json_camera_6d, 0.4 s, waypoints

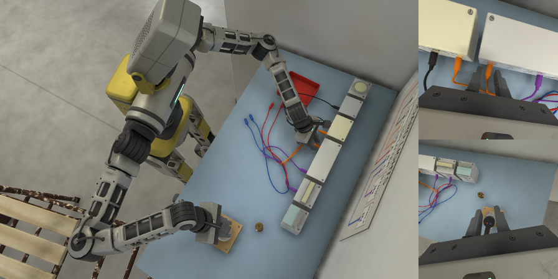R 54 274 979, 57 37 73, -12 92 -37, 27. L 424 18 1279, 52 55 65, -51 81 -27, 27. Base. Camera 1274, -14 -39 -91
{"right": {"position": [0.054, 0.274, 0.979], "rotation": [0.812, -0.127, -0.570, -0.118, 0.920, -0.374], "gripper": 0.027}, "left": {"position": [0.424, 0.018, 1.279], "rotation": [0.681, 0.193, -0.706, -0.513, 0.814, -0.272], "gripper": 0.027}, "base": [0.000, 0.000, 0.000]}

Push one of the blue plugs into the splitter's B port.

{"right": {"position": [0.055, 0.258, 0.976], "rotation": [0.816, -0.165, -0.554, -0.073, 0.921, -0.382], "gripper": 0.027}, "left": {"position": [0.414, 0.007, 1.270], "rotation": [0.683, 0.194, -0.705, -0.512, 0.815, -0.272], "gripper": 0.027}, "base": [0.000, 0.000, -0.001]}
